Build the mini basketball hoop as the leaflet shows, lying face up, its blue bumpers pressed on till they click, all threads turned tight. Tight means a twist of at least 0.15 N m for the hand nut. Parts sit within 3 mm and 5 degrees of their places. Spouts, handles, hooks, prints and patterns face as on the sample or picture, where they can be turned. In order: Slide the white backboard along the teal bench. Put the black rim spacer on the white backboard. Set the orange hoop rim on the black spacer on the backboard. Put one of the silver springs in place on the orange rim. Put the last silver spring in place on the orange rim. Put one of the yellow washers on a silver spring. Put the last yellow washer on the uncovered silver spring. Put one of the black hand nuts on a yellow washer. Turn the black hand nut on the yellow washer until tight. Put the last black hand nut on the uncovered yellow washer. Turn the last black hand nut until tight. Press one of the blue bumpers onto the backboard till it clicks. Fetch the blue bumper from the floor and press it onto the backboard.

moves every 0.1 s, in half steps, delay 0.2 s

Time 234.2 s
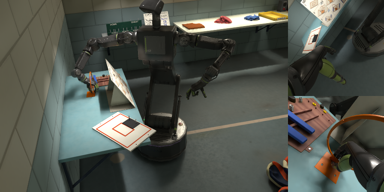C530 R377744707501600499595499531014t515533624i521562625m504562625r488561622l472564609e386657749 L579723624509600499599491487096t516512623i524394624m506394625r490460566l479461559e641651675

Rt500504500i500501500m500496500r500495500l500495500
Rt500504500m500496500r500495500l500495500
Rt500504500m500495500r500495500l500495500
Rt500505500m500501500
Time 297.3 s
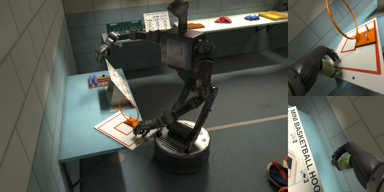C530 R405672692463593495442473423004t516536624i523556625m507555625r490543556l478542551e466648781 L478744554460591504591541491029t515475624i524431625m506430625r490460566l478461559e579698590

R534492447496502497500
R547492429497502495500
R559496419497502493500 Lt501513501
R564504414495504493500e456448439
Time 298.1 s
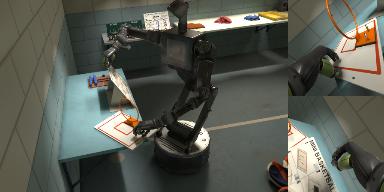C530 R425672663470595492437474427004t516536624i523556625m507555625r490543556l478542551e450631759 L478744554460591504591541491029t515475624i524431625m506430625r490460566l478461559e579698590

R563538422498510489500
R562544424498510489500e474480384
R560550427498512487500e483490381
R557554429498514487500e491500379
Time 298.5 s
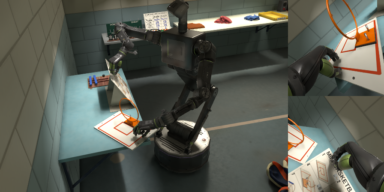C530 R437679648476597491431476431004t516536624i523556625m507555625r490543556l478542551e444626742 L478744554460591504591540491030t515475624i524431625m506430625r490460566l478461559e579698590

R557558431500514488500
R555562433502514490500 Lt500513501
R554564435502516490500
R552566436502516490500e521538392
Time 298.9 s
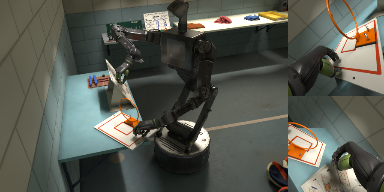C530 R451693630485599493422483439004t516536624i523556625m507555625r490543556l478542551e442628709 L478744554460591504591540491029t516475624i524431625m506430625r490460566l478461559e579698590

R552568438502516488500e528540399
R550570438502516488500e533546408
R548572437504518489500 Lt499513501
R546572437506518491500
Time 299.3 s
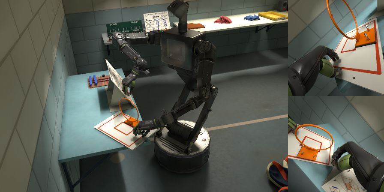C530 R463708616492600496414491449004t516536624i523556625m507555625r490543556l478542551e447637687 L478744554460591504591540491029t516475624i524431625m506430625r490460566l478461559e579698590

R542566434504516491500
R526546421501510494500
R509530416500504498500e553530442
R501530439e542524459
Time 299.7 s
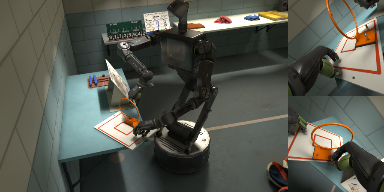C530 R473723602500600500408500460004t516536624i523556625m506555625r490543556l478542551e458649671 L478744554460591504591541491029t516475624i524431625m506430625r490460566l478461559e579698590

R497532471t499511496i500495498m499493496e524524480 Lt499514502
R497522493e509514494
Lt498514502
R498498502
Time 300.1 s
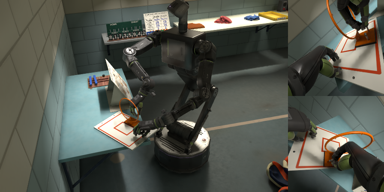C530 R473729591500600501408501461004t516537624i524556625m506555625r490543556l478542551e464653665 L478744554459591504591541491029t516475624i524431625m506430625r490460566l478461559e579698590

hold
hold
R500504500
R500510500 Lt498514501
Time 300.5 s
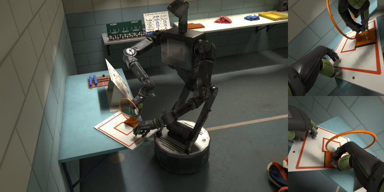C530 R473730591500600501408500461003t515536624i524555625m506555625r490543556l478542551e464653665 L478744554460591504591541491029t515475624i524431625m506430625r490460566l478461559e579698590

R500514502
R500512502
hold
Lt498515501
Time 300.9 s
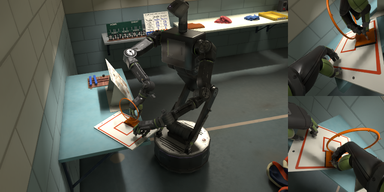C530 R473733591500600501408500461003t515536624i524555625m506555625r490543556l478542551e465655665 L478744554460591504591541491029t515475624i524431625m506430625r490460566l478461559e579698590

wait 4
R500498502
R499500504
hold
hold
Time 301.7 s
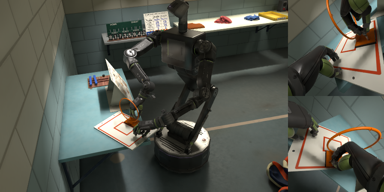C530 R473733591500600500408500461003t515536624i524555625m506555625r490543556l478542551e465655665 L478744554460591504591541491029t515475624i524431625m506430625r490460566l478461559e579698590

R500500502t501511497m500493497
R500514500
R500528500
R500528502
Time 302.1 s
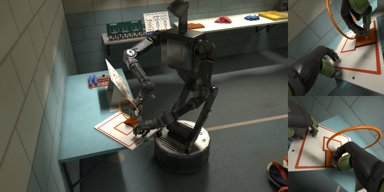C530 R473734591500600500408500461004t515536624i524555625m506554625r490543556l478542551e465656665 L478744554460591504591541491029t515475624i524431625m506430625r490460566l478461559e579698590

R500520502
R500510500
Rt500509498i499497499m500495498
Rt500503499i500499499m500498499
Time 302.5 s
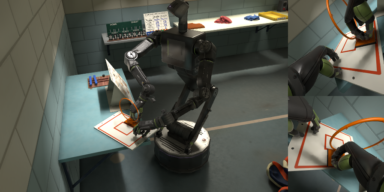C530 R473739591500600501408500461004t516536624i524555625m506554625r490543556l478542551e466659664 L478744554460591504591541491029t515475624i524431625m506430625r490460566l478461559e579698590

R500496502t500499500i500501500m500501500
Rt500497500i500503500m500503500
Rt500496500i500505500m500504500
Ri500504500 Lt498514502
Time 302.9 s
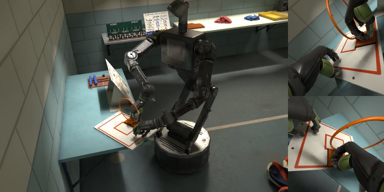C530 R473739591500600501408500461007t516534625i525556625m506556625r490543556l478542551e466659664 L478744554460591504591541491029t515475624i524431625m506430625r490460566l478461559e579698590

Rt500499500m500504500r500499502l500499501
R500496500r500500504l500499503
R500478502r500499503
R499458506i499501500r500498506l501499505e487470504
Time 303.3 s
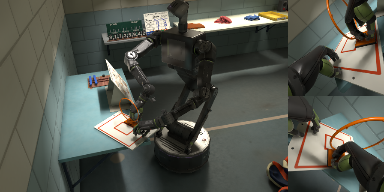C530 R473739591500600500408500461014t516532625i525560625m506560625r490542557l478541552e466659664 L478744554460591504591541491029t515475624i524431625m506430625r490460566l478461559e579698590

R501452529r500498505e473462517
R502454555t499497499i499504500m500504500r500500504l500500503e462464530
R493450574497504504500t499497500r500500502l500500502e451462548
R481442582493510505500m500503500r500500502l500500502e449458556 Lt497515501
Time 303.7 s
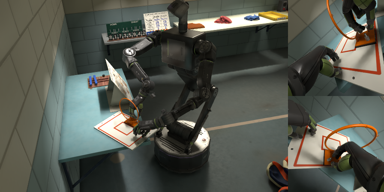C530 R473730597500600500408500461015t516532625i524562625m506562625r490540564l479540557e461652668 L478744554460591504591541491029t515475625i524431625m506430625r490460566l478461559e579698590

R470434578490514508500l501499502
R461424568490516510500
R458422564490516510500
R456420563490516508500e468450563 Lt498515500
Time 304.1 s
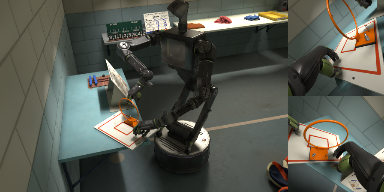C530 R467716612493600493405491470021t515529625i523564625m506565625r490540566l479539559e451643681 L478744554460591504591541491029t515475625i524431625m506430625r490460566l478461559e579698590

R454422563490516508500
R452424565490518508500
R452428567492518509500
R449430568492516509500e482464580
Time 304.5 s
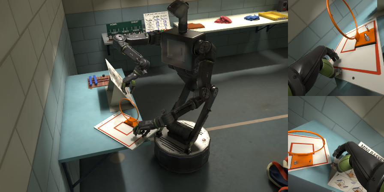C530 R457699626485598486403483482021t515529625i523564625m506565625r490540566l479539559e444634695 L478744554460591504591541491030t515475623i524431625m506430625r490460566l478461559e579698590

R447434570493516507500e487466585 Lt498514502
R447440570493516507500e490474588
R445448569493516505500e497484587
R445454567495516505500 Lt499513501
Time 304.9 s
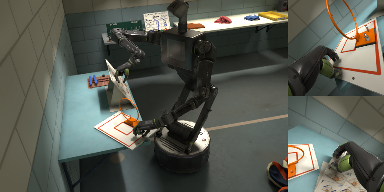C530 R445685641478596482403477496021t515529625i523564625m506565625r490540566l479539559e441627714 L478744554460591504591541491030t515476624i524431625m506430625r490460566l478461559e579698590

R453468557497512504500 Lt499513501
R464478542497510504500
R471484536497508504500 Lt499513502
R469486539497508504500
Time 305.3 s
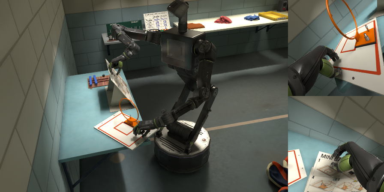C530 R435678653475595481403475505021t515529625i523564625m506565625r490540566l479539559e441626727 L478744554460591504591540491030t515475624i524431625m506430625r490460566l478461559e579698590

R456486553498510502500e512506567
R443486569498512502500
R435490580497514504500
R433498581498514502500 Lt499513501
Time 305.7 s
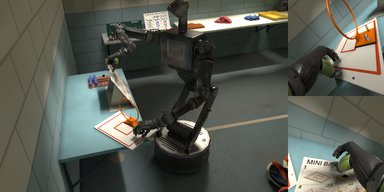C530 R424675665471594481405473513021t515529625i523564625m506565625r490540566l479539559e444629745 L478744554460591504591540491029t515475624i524431625m506430625r490460566l478461559e579698590

R432506583500512502500
R437512582500512500500
R438516584500512500500
R441520583500512500500
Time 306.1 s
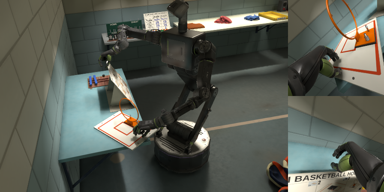C530 R409676684469594483406473523021t515529625i523564625m506565625r490540566l479539559e451637763 L478744554460591504591540491030t515475624i524431625m506430625r490460566l478461559e579698590

R442526585500510498500
R446528586501510496500 Lt500513501
R450532587503510494500 Lt500513502
R454536585503508494500
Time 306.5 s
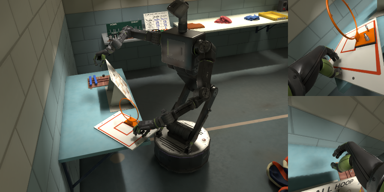C530 R397682703470594486408476530021t515529625i523564625m506565625r490540566l479539559e460643775 L478744554460591504591540491030t515475624i524431625m506430625r490460566l478461559e579698590

R458540586501508492500e537522531
R462544589501508492500e532522528
R466546587502508490500e527518521 Lt501513501
R470552588504508491500
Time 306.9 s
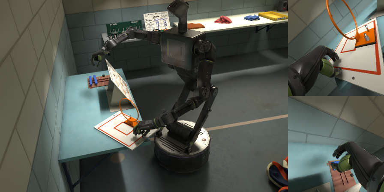C530 R388690719475596488408480535021t515529625i523564625m506565625r490540566l479539559e465646780 L478744554460591504591541491029t515475625i524431625m506430625r490460566l478461559e579698590

R475552585504508491500
R479558586504506489500
R483558584504506489500
R487562585504508489500
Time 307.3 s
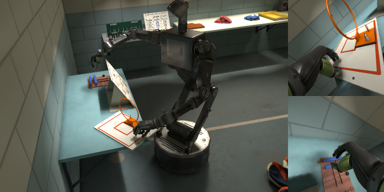C530 R382702739482598492409487539021t515529625i523564625m506565625r490540566l479539559e470649784 L478744554460591504591541491030t515475624i524431625m506430625r490460566l478461559e579698590

R490568581504508487500
R492570578506506487500
R497570573508506489500
R500568569508506491500
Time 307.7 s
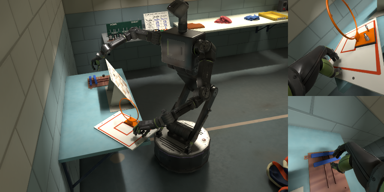C530 R379717757492600495410495543021t515529625i523564625m506565625r490540566l479539559e471649785 L478744554460591504591541491029t515475624i524431625m506430625r490460566l478461559e579698590

R500554555505506493500e473486481
R501538539503504494500e475488481
R501520518503502496500e484492487
hold
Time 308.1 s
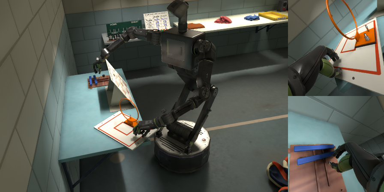C530 R379732772499600499412499547021t515529625i523564625m506565625r490540566l479539559e466646781 L478744554460591504591541491030t515475624i524431625m506430625r490460566l478461559e579698590

hold
hold
hold
hold
R503496494
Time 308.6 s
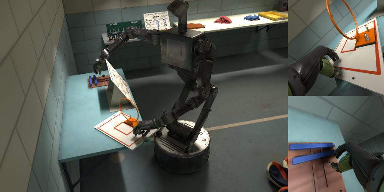C530 R379732772500600500412500547021t515529625i523564625m506565625r490540566l479539559e465646780 L478744554460591504591541491030t515475624i524431625m506430625r490460566l478461559e579698590

hold
hold
hold
R504516501t500504499m500499500 Lt502513501
R506534501t501509498i500498500m500497499r500500499l500500499
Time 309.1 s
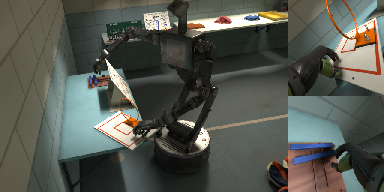C530 R379732772500600500412500547021t515529625i523564625m506565625r490540566l479539559e465646780 L478744554460591504591541491030t515475624i524431625m506430625r490460566l478461559e579698590

R504536501t500503499i500501500m500499500r499500500l500501500
R502530498t501505499i500498500m500498499r500500499l500500499
R502526498t500496501m500500501r500500501l500500501
R502522498
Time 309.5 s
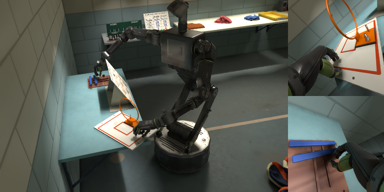C530 R379738772500600500412500547014t515535623i523564625m506563625r490540565l479539559e462646778 L478744554460591504591541491030t515475624i524431625m506430625r490460566l478461559e579698590

R502512498498500500500 Lt502512501
hold
hold
hold
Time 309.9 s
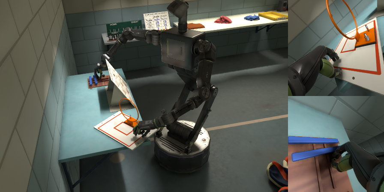C530 R379743772500600499412500547016t515532624i523562625m507563626r490540566l479539560e459646774 L478744554460591504591541491030t515475624i524431625m506430625r490460566l478461559e579698590

Rt500504500i500496500m500494499
Lt502512502
Rt500505500i500496500m500494499
Rt500504500i500496500m500495500
Rt500499500i500496500
